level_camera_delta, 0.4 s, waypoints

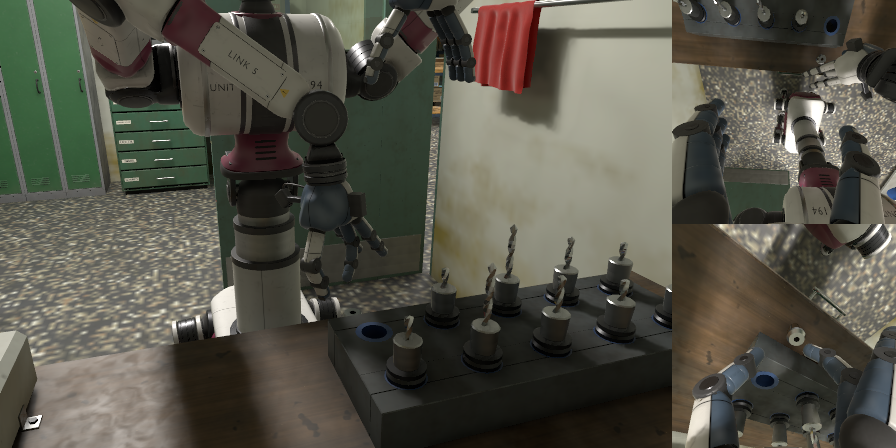R -1 329 670, 9 99 -6, 55 0 84, 45, tips 0 -32 145, 23 102 129, 0 30 147, -23 103 129. L 124 47 798, 0 100 0, -95 0 -30, 126, tips 0 76 145, 23 -74 147, 0 -74 147, -23 -74 147. Camera 427, 0 34 94, 100 0 0

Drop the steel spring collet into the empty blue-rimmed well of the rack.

R524506511498507497501t500500500i500500500m500500500r500500500 L500499499500500500500
